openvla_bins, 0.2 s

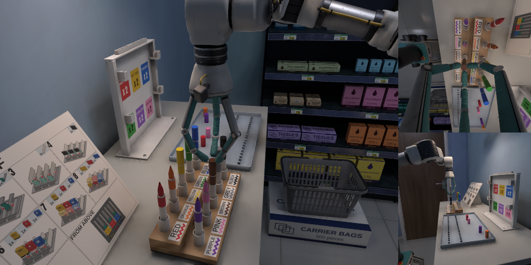R 28 51 610, 3 89 46, -72 -30 63, 17, tips 0 -17 198, 12 7 198, -12 7 198. Base. Camera 487, -3 -89 -46

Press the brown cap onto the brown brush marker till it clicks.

127 98 117 128 128 128 53 128 123 129 134 131 129 123 131 129 128 128 128
